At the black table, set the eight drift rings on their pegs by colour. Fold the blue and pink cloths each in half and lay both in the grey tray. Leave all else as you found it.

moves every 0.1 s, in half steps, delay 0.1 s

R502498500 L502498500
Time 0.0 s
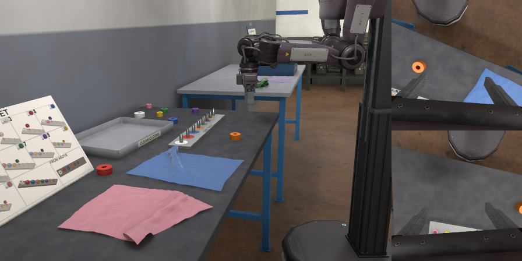C516 R562579694500600500497500400110e650531687 L547577596500600500497500400110e633531592

R502498500500500502500 L500498498500500502500
R500498500500500506500 L498496496500500506500
R498500500501500514500 L492492490501500514500
R498500500501500522500 L485486485501500520463
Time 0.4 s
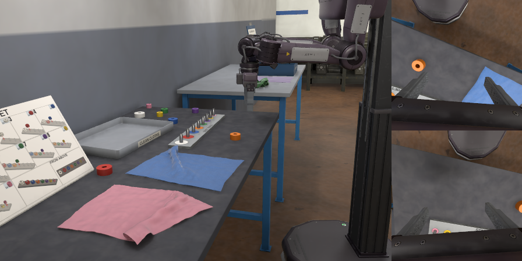C516 R562579694497600500497500400110e651531688 L546577595497600500497500400110e634531592

R494496504501502526500 L477480475501500524500
R486490509501504526467 L469472463501498528500
R475484519501510524500 L460466452499496526500
R461476534501516518500 L452458442499496524500
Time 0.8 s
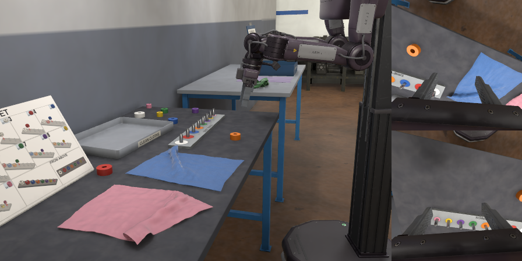C516 R560578695480598501496500400096e658530698 L541573589480598501498500400073e637532586

R450468546500522512500 L445454436501496524500
R440460556502528506500 L445452434501494522500
R438456560502530504500 L450454438499494520500
R438456560500530504500 L456458444499496518500
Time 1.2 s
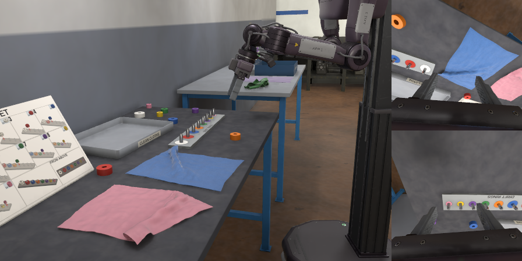C516 R547570706471595508476501403077e652531701 L527562574461592499502500400073e633532582

R440456560500530504500 L468468457499496514500
R440456562502530504500 L483478475500496508500
R444458560502530504500 L493488486500498504500
R450464554502526504500
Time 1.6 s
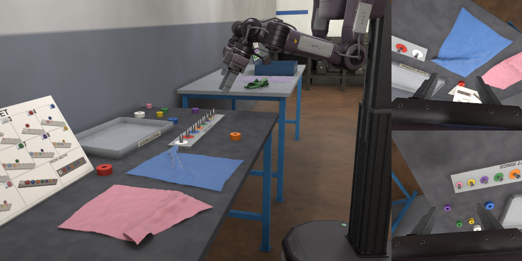C516 R533561720471595515454500411077e637531703 L521556566454589498505501400073e629531580

R464472539502518502500
R479480525502512502500
R490488512500506502500
R498494502500502502500
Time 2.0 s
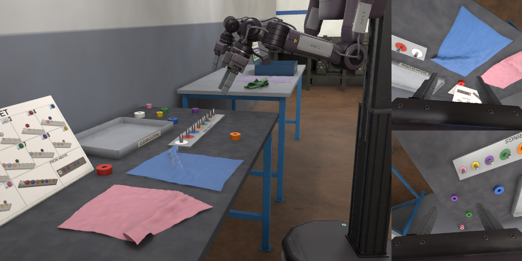C516 R525556728472594520443500418077e627529708 L520556566453588498505500400073e629531580

R502498498
hold
hold
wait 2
L504496500
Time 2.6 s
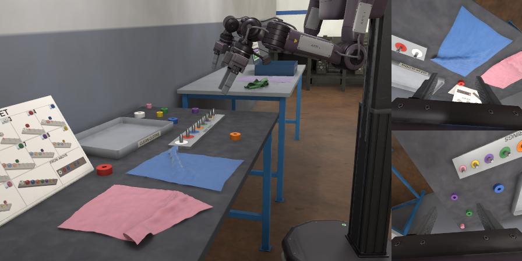C516 R525556728472594520443500418077e626529708 L521556566453588498505500400073e629531580

R504498500
hold
hold
hold
B502500501
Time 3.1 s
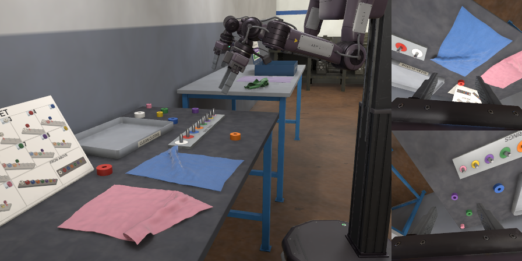C516 R525556728472594520443500418077e627529708 L521555566453588498505500400073e629531580

B508499502
B517498504
B525498507
B531498509
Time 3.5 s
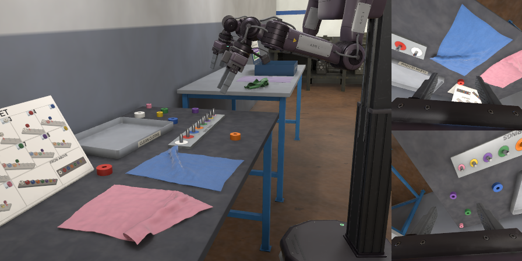C516 R522555727471594519443500418077e622529709 L519555565453588497506500400073e625531581

B537497510
B542496512
B546496513
B548496513
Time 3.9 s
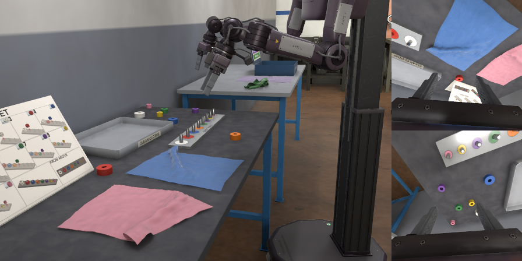C516 R502556725471594519446500416077e604529709 L504556562454588496509500400073e611531581

B548496513
B547496514
R504498498 B546497513
B543497512
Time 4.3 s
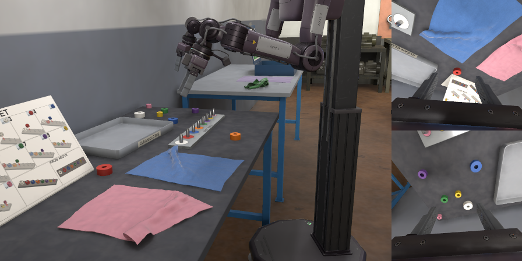C516 R477556720470594517450500414077e580529709 L486556558454588494513500401073e592531582

L504498498 B537497510
B531497509
B525498507
B518498505
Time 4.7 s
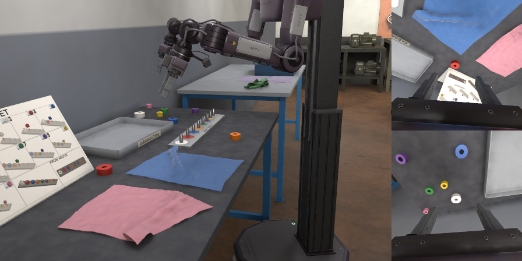C516 R457556715470594516453500412077e561529708 L471556554454589492516500401073e577531581

B511499503
hold
hold
hold
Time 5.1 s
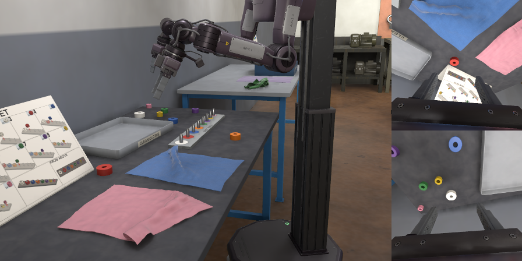C516 R451556714470594516454500411077e555529707 L467556553454588492517500402073e572531581

hold
hold
hold
hold
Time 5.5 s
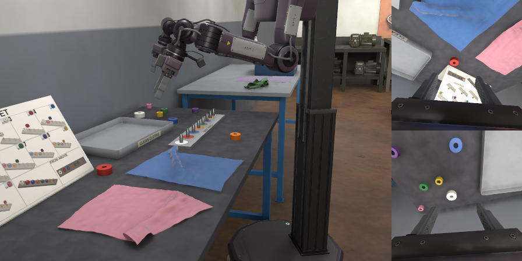C516 R452555714469594516454500411077e554529707 L468555553454588492517500402073e572531581

hold
hold
hold
R502500500 L502500500
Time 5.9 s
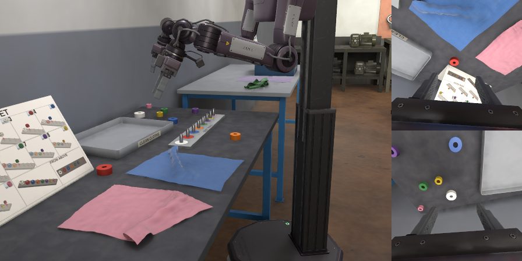C516 R451556714470594516454500411077e554529707 L467556553454588492517500402073e572531581

R500508500e494508501 L500510500e496510496
R500522500e494522501 L502522500e496524498
R502534500e496534502 L502534500e496536498
R504544500e498540502 L502542500e501540492
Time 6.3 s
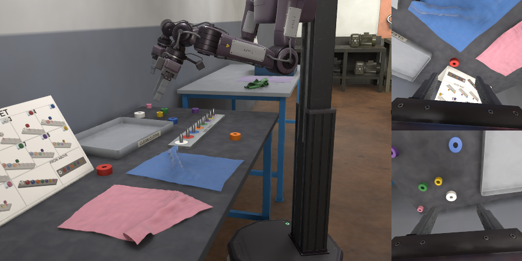C516 R451558714470594516454500411077e554532708 L467558553454588492517500402073e572534581

R504550500e500540504 L504550500e503540488
R502544500e498538504 L504544498e501540492
R502538500e496538502 L502538498e496540496
R502536500e494538499 L502536500e496540498
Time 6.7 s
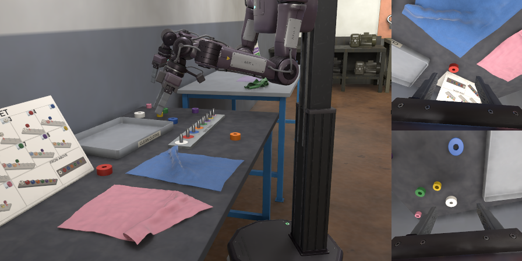C516 R451569714470594516453500412077e555541708 L467569553454588492517500402073e573543579

R502536500e496538500 L502538500e496540498
R502536500e496538500 L502538500e496540498
R502538500e496538502 L502538500e496540496
R502540498e496538502 L502538500e498540496
